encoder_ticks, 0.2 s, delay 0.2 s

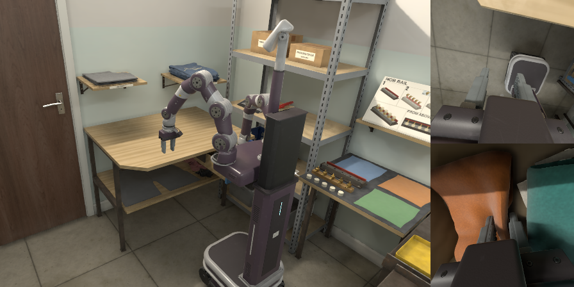R joints 17 50 45 80 63 24 -78, 382 -202 678, 0 38 -93, 0 -93 -38, 25. L joints 25 13 17 115 3 33 -27, 370 329 950, 6 0 -100, 0 -100 0, 45. Torso joints 675. Base. Camera -975 1126 1744, 69 -58 -43, -62 -78 6
2240,2617,2562,2954,2759,2322,1159,25,2336,2193,2242,3354,2077,2419,1738,45,675,0,0,2048

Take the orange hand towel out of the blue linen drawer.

2234,2621,2572,2943,2776,2335,1147,11,2336,2193,2241,3353,2077,2421,1739,45,675,0,0,2048
